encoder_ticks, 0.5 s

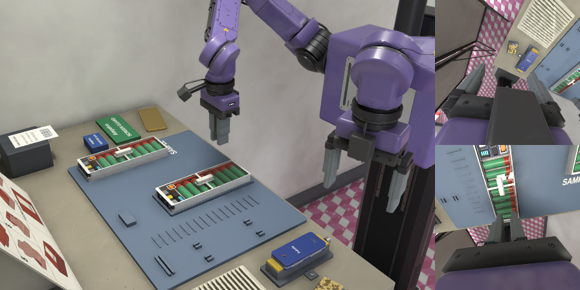R joints 145 38 39 111 103 83 26, 459 -192 939, -1 0 -100, -4 -100 0, 17. L joints 145 38 47 85 -14 -112 83, 522 256 1067, 0 0 -100, 27 -96 0, 94. Torso joints 648. Base. Camera 1071 599 1505, -52 -68 -51, -79 61 0
3702,2482,2495,3315,3220,2993,2341,17,3695,2485,2581,3018,1894,774,2998,94,648,0,0,2048

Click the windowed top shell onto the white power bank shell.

done
